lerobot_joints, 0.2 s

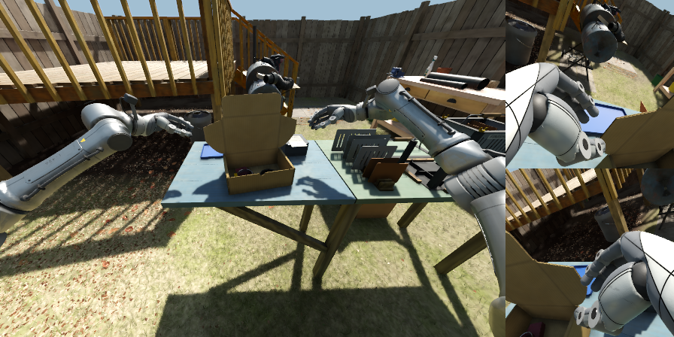R joints 69 57 -37 66 121 -62 24, 789 -248 210, -19 85 -50, 97 22 0, 30, tips 15 28 134, 25 73 135, 6 74 135, -11 74 131. L joints 47 66 -27 111 70 -46 86, 722 234 211, 20 -84 -50, -97 -22 0, 30, tips 15 -28 134, 25 -74 136, 7 -74 135, -11 -74 131. Torso joints 543. Base. Head 0 36. Camera 143 -1 458, 81 0 -58, 0 -100 0
{"right_j1.pos": 68.9, "right_j2.pos": 56.8, "right_j3.pos": -37.0, "right_j4.pos": 65.6, "right_j5.pos": 120.6, "right_j6.pos": -62.3, "right_j7.pos": 23.7, "right_grip.pos": 29, "right_thumb_x.pos": 14.9, "right_thumb_y.pos": 27.8, "right_thumb_z.pos": 133.7, "right_index_x.pos": 24.6, "right_index_y.pos": 73.2, "right_index_z.pos": 135.0, "right_middle_x.pos": 6.4, "right_middle_y.pos": 74.3, "right_middle_z.pos": 134.9, "right_ring_x.pos": -11.2, "right_ring_y.pos": 74.4, "right_ring_z.pos": 131.3, "left_j1.pos": 46.8, "left_j2.pos": 65.9, "left_j3.pos": -27.0, "left_j4.pos": 111.2, "left_j5.pos": 69.6, "left_j6.pos": -46.0, "left_j7.pos": 86.0, "left_grip.pos": 29, "left_thumb_x.pos": 14.8, "left_thumb_y.pos": -27.6, "left_thumb_z.pos": 134.2, "left_index_x.pos": 24.7, "left_index_y.pos": -73.7, "left_index_z.pos": 135.7, "left_middle_x.pos": 6.8, "left_middle_y.pos": -73.6, "left_middle_z.pos": 135.3, "left_ring_x.pos": -11.2, "left_ring_y.pos": -74.1, "left_ring_z.pos": 131.5, "t1.pos": 543.5, "forward.pos": 0.0, "left.pos": 0.0, "turn_left.pos": 0.0, "pan.pos": -0.1, "tilt.pos": 35.5}

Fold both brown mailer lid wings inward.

{"right_j1.pos": 74.6, "right_j2.pos": 49.1, "right_j3.pos": -37.3, "right_j4.pos": 53.1, "right_j5.pos": 117.7, "right_j6.pos": -65.0, "right_j7.pos": 20.0, "right_grip.pos": 29, "right_thumb_x.pos": 15.0, "right_thumb_y.pos": 27.9, "right_thumb_z.pos": 133.6, "right_index_x.pos": 24.7, "right_index_y.pos": 73.2, "right_index_z.pos": 135.0, "right_middle_x.pos": 6.3, "right_middle_y.pos": 74.3, "right_middle_z.pos": 134.9, "right_ring_x.pos": -11.2, "right_ring_y.pos": 74.3, "right_ring_z.pos": 131.4, "left_j1.pos": 49.3, "left_j2.pos": 62.8, "left_j3.pos": -28.8, "left_j4.pos": 109.1, "left_j5.pos": 67.1, "left_j6.pos": -47.0, "left_j7.pos": 86.9, "left_grip.pos": 29, "left_thumb_x.pos": 14.9, "left_thumb_y.pos": -27.4, "left_thumb_z.pos": 134.2, "left_index_x.pos": 24.7, "left_index_y.pos": -73.7, "left_index_z.pos": 135.7, "left_middle_x.pos": 6.7, "left_middle_y.pos": -73.6, "left_middle_z.pos": 135.2, "left_ring_x.pos": -11.2, "left_ring_y.pos": -74.1, "left_ring_z.pos": 131.4, "t1.pos": 543.4, "forward.pos": 0.1, "left.pos": 0.1, "turn_left.pos": 0.0, "pan.pos": -0.1, "tilt.pos": 35.6}
